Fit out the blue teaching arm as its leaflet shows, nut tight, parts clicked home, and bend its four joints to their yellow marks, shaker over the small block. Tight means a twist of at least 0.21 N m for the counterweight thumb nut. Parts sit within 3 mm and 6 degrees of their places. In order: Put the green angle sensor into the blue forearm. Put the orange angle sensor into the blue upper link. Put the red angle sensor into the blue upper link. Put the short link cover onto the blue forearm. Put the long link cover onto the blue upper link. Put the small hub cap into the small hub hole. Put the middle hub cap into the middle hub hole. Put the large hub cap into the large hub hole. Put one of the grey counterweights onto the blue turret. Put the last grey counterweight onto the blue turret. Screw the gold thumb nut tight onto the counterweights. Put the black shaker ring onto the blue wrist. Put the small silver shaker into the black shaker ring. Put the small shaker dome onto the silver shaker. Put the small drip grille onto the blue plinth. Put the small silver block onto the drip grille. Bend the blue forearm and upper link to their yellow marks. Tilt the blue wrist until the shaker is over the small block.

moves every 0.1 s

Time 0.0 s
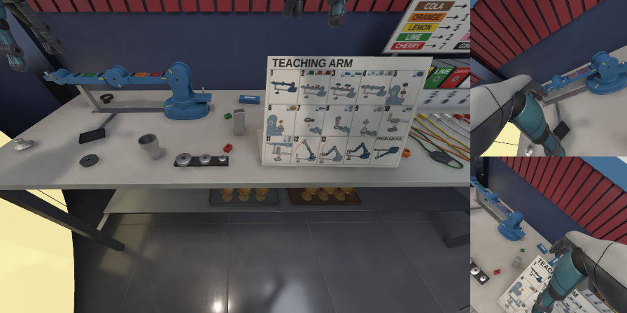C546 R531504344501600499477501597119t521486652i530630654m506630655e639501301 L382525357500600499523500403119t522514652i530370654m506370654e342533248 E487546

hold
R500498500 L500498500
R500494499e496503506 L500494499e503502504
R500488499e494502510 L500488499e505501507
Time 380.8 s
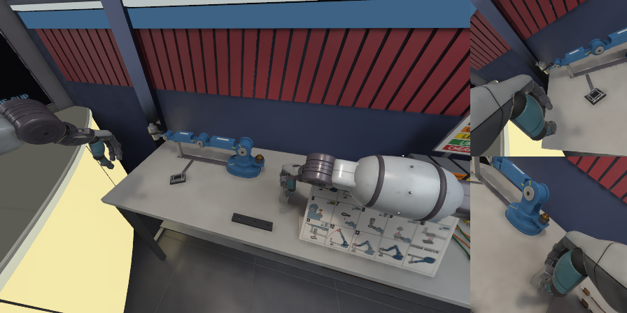C538 R554635361500600499499501600031t521532653i530584655m506584654e652562274 L380598364501600500513499401028t521466653i530417654m505418654e326541237 E503539

Rt500504500i500495500m500495500
Rt500504500i500495500m500495500
Rt500504500i500495500m500495500
Rt500501500i500495500m500495500
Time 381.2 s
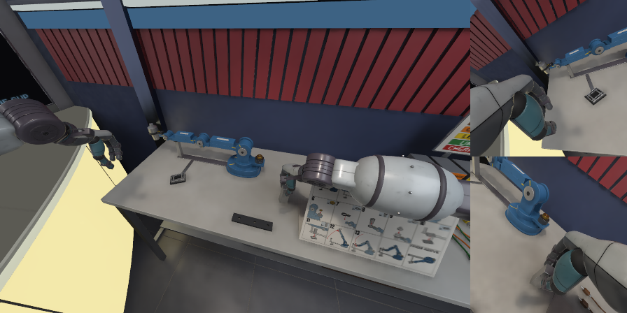C538 R554635361500600499499501600022t521536654i530578655m506579654e652562274 L380598364501600500513499401028t521466653i530417654m505418654e326541237 E503539

Rt500502499i500498499m500500499
Rt501508498i500496498m500499499
Rt501515496i500494498m500498499
Rt501515496i500492498m500496499
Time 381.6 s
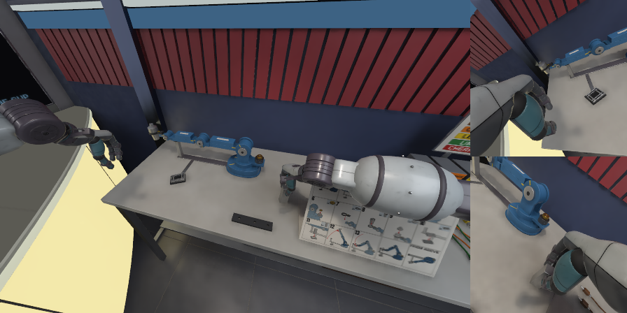C538 R554635361500600499499501600020t522538653i530577654m506578654e652562274 L380598364501600500513499401028t521466653i530417654m505418654e326541237 E503539

Ri500491497
Rm500495498
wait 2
R498493500
R496487501
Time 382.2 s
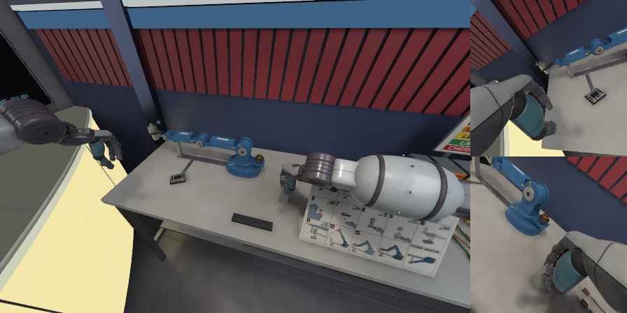C538 R553634361500600499499501600019t521538653i530577654m506578654e651562274 L380598364501600500513499401028t521466653i530417654m505418654e326541237 E503539

R492485502501499500500
R489489503500499500500
R484493504500499500500
R478496506500499500500e487501520
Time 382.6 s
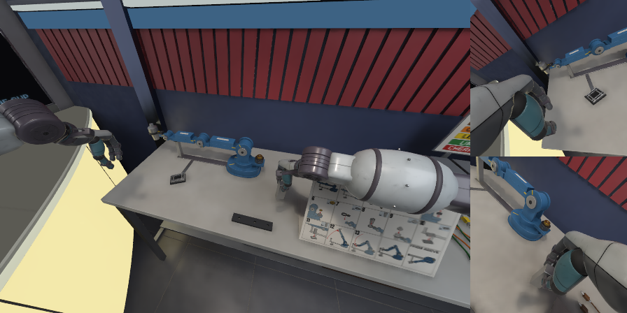C538 R548630363500600500497500600019t521538653i530577654m506578654e650561277 L380598364501600500513499401028t521466653i530417654m505418654e326541237 E503539

R467498508500498500500e480503528
R457497511500498500500e473505535
R449496513500498500500e467506539
R447497514500497500500e463506540
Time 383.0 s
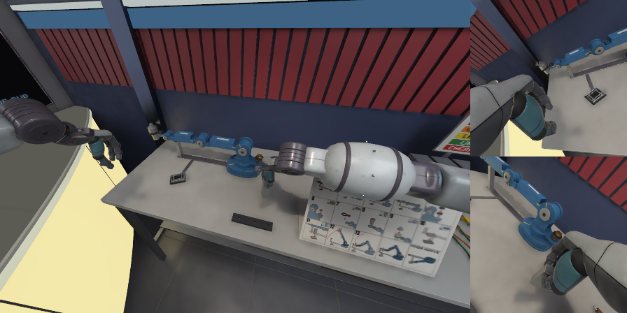C538 R530629367500600499494501600019t521538653i530577654m506578654e639563291 L380598364501600499513499401028t521466653i530417654m505418654e326541237 E503539

R445497514500497500500e460506539
R446497514500497500500e458505538
R445496513501497500500e457504535
R446497513501497500500e456504533
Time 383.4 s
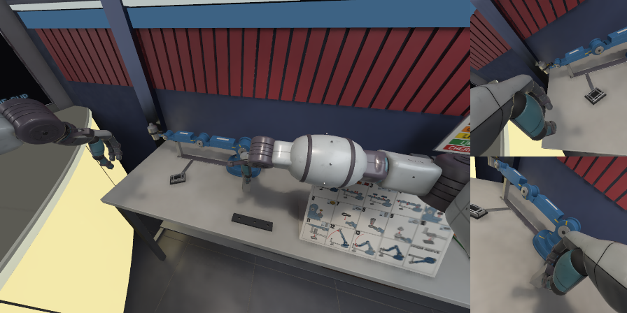C538 R508628373500600499490501599019t521538653i530577654m506578654e622565306 L380598364501600499513499401028t521466653i530417654m505418654e326541237 E503539

R445495514501497500500e454503530
R446497513e453503528
R445496513501498500500e453501526
R446497513501497500500e452501524
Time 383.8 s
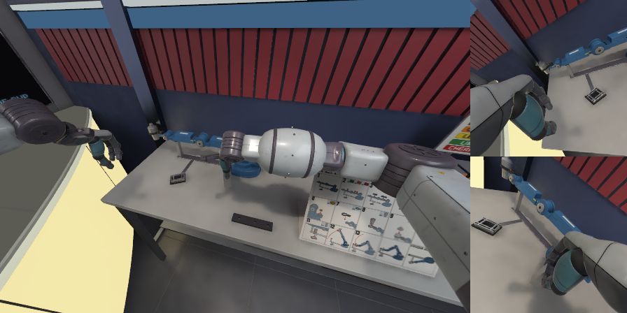C538 R485627378501600499487501599019t521538653i530577654m506578654e603566318 L380598364501600499513499401028t521466653i530417654m505418654e326541237 E503539

R445497514500497500500e452501521
R446496514500497501500e451500518
R445497513501497501500e450500516
R446497513501497500500e450500514
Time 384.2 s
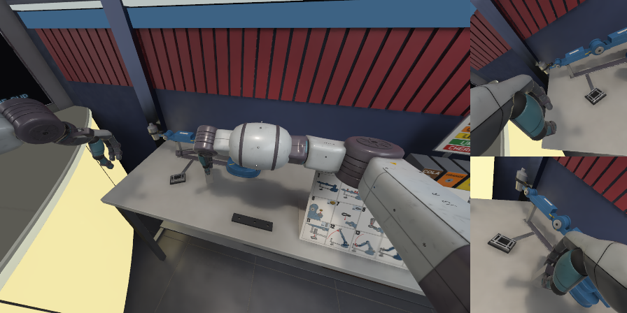C538 R462626384500600499482501598019t521538653i530577654m506578654e582566326 L380598364501600499513499401028t521466653i530417654m505418654e326541237 E503539

R446497513501497500500e448500511
R446497514501497500500e448499509
R445498514501497501500e447498506
R446500513501498501500e447500504
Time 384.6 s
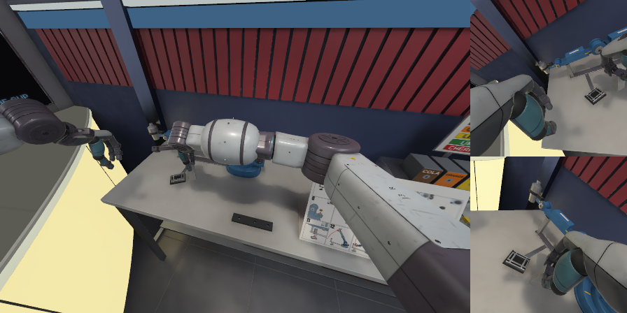C538 R440626390501600499478502598019t521538653i530577654m506578654e559566330 L380598364501600499513499401028t521466653i530417654m505418654e326542237 E503539

R451498513501498501500e451498502
R457499511501498500500e457499500
R468499509501498500500e468500498
R478500506e478500498
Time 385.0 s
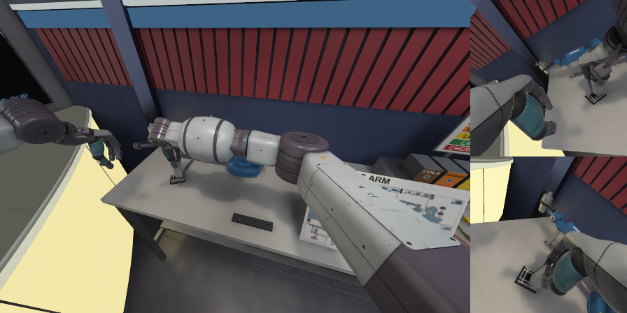C538 R424625394501600499476502597019t521538653i530577654m506578654e541565330 L380598364501600499513499401028t521466653i530417654m505418654e326541237 E503539

R487502504501499501500e487500498
R491504502
R495506502
R497509501501500500500
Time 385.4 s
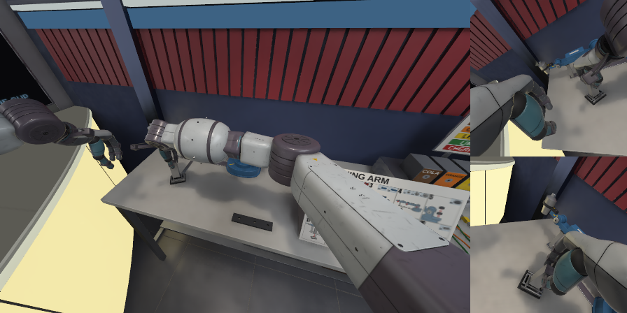C538 R420628395501600499475501597019t521538653i530577654m506578654e535566330 L380598364501600499513499401028t521466653i530417654m505418654e326541237 E503539

R499507500
R499501500
hold
hold
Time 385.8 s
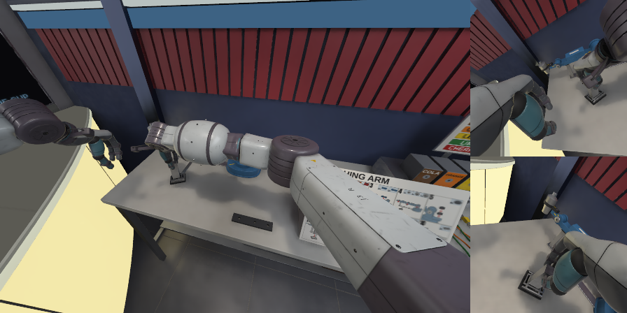C538 R420629395501600500475500597019t521538653i530577654m506578654e535567329 L380598364501600500513499401028t521466653i530417654m505418654e326541237 E503539

hold
R500502500
R500505501499501500500
R500506501499501499500
R500505500
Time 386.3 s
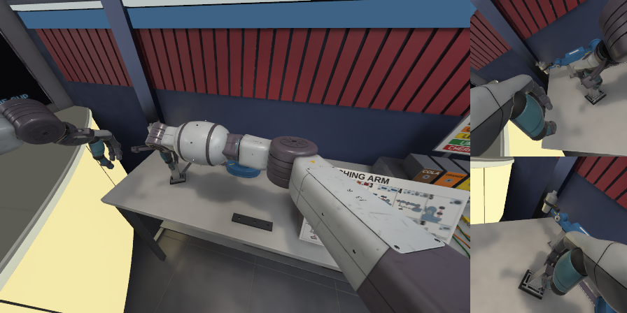C538 R420630395501600499476501597019t521538653i530577654m506578654e534567329 L380598364501600500513499401028t521466653i530417654m505418654e326541237 E503539

R500507500
R500499500
hold
hold
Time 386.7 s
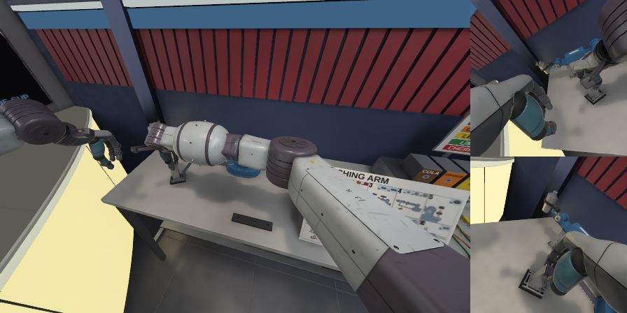C538 R419630395501600499476501597019t521538653i530577654m506578654e534567329 L380598364501600499513499401028t521466653i530417654m505418654e326541237 E503539

hold
hold
hold
R500498500
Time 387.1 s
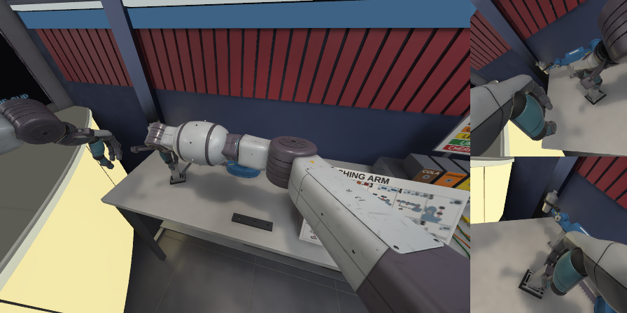C538 R420630395501600499476501597019t521538653i530577654m506578654e534567329 L380598364501600500513499401028t521466653i530417654m505418654e326541237 E503539

R500496501
hold
hold
hold
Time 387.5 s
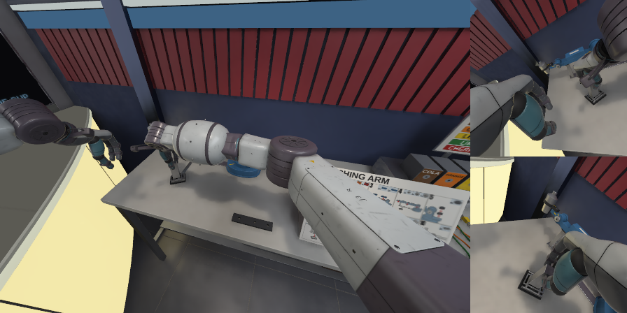C538 R420629395501600499476501597019t521538653i530577654m506578654e534567329 L380598364501600500513499401028t521466653i530417654m505418654e326541237 E503539

hold
hold
R500501499500500499500
R500502498500501498500t503514496i499492498m500495498
hold
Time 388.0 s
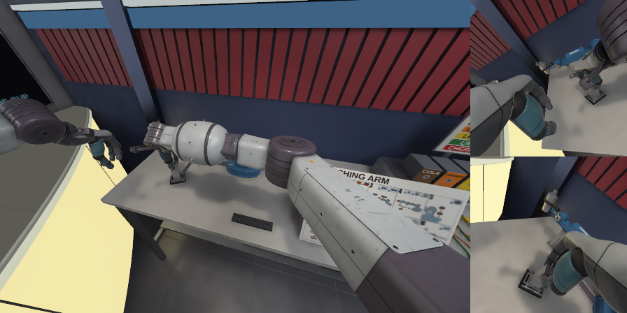C538 R420630395503600499477502597019t522538653i530577654m506578654e533567329 L380598364501600500513499401028t521466653i530417654m505418654e326541237 E503539

hold
hold
R500500500
R500501500
R500502500
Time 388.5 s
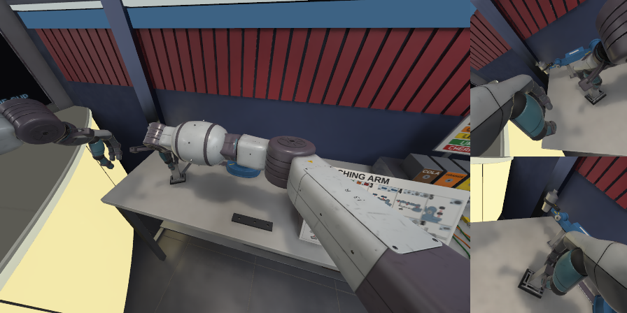C538 R420630395503600499477501597019t522538653i529577654m506578654e533567329 L380598364501600500513499401028t521466653i530417654m505418654e326541237 E503539

R500503499
hold
R500501500
R500500500
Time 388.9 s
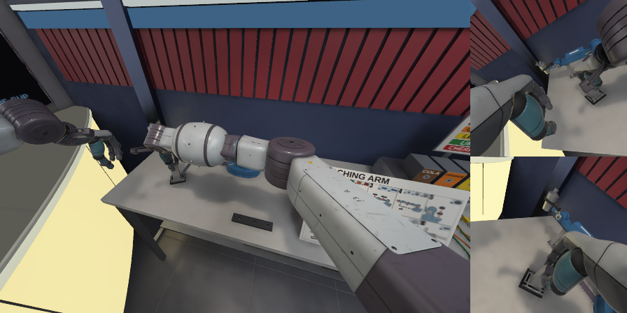C538 R420631395503600499477501597019t522538653i529577654m506577654e533568329 L380598364501600499513499401028t521466653i530417654m505418654e326541237 E503539

R500502500
R500502500
R500503500t501513497
R500502499
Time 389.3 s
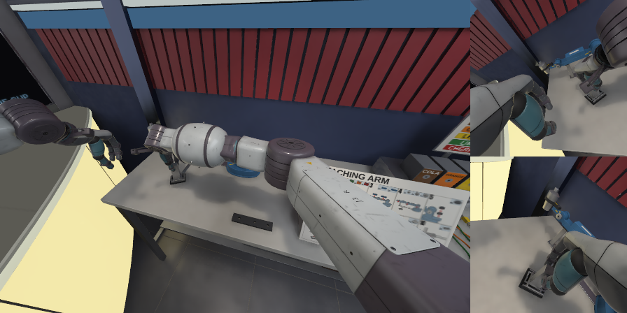C538 R420632395503600499477501597019t522538653i529577654m506577654e533568329 L380598364501600500513499401028t521466653i530417654m505418654e326541237 E503539

R500503499
R500502500
R500502500
R500502500
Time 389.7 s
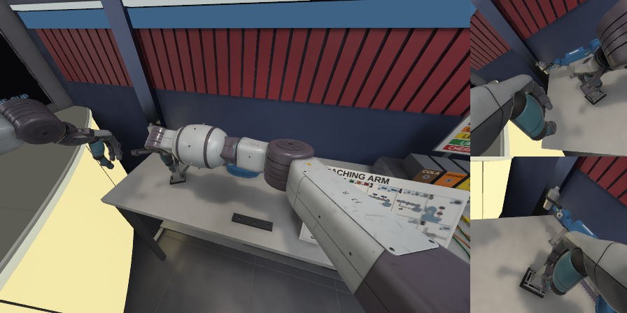C538 R420634395503600499477502597019t521538653i529577654m506577654e533569328 L380598364501600500513499401028t521466653i530417654m505418654e326541237 E503539

R500503500
hold
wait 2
R500501500
hold
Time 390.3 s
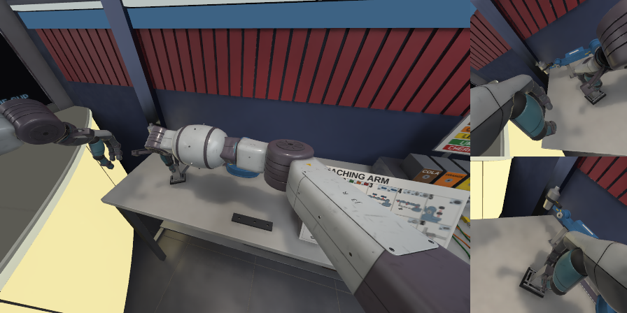C538 R420634395503600499477502597019t521538653i529577654m506577654e533569329 L380598364501600500513499401028t521466653i530417654m505418654e326541237 E503539

R500501499
R499499499
R499499501
hold
R500499501
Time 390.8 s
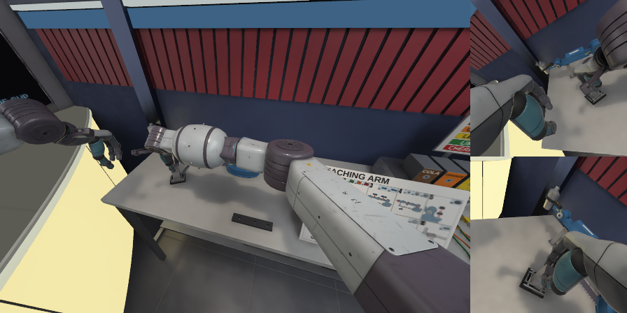C538 R420633395503600499477502597019t521537653i529577654m506577654e532569328 L380598364501600500513499401028t521466653i530417654m505418654e326541237 E503539

hold
R501500500
R501501500
R500502500
R500503500
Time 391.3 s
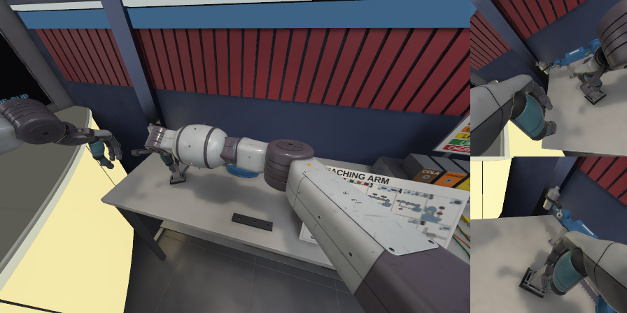C538 R420634395503600499477502597019t521537653i529577654m506577654e533569329 L380598364501600500513499401028t521466653i530417654m505418654e326541237 E503539

hold
hold
R500501501
R501500500
R501501500
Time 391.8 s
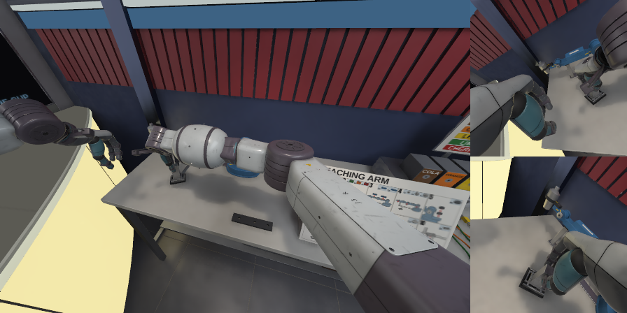C538 R420634395503600499477502597019t521537653i529577654m506577654e533569329 L380598364501600500513499401028t521466653i530417654m505418654e326541237 E503539

R501500499t501514496
R501499499
R501499499
R499498498
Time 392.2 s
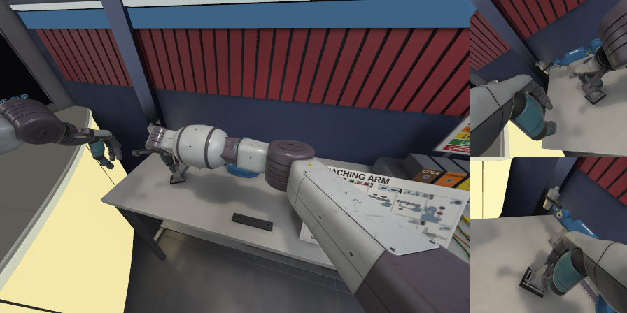C538 R420634395503600499477502597019t521538653i529577654m506578654e533569328 L380598364501600500513499401028t521466653i530417654m505418654e326541237 E503539

R499499498
R499501499
R500502500
R500503499
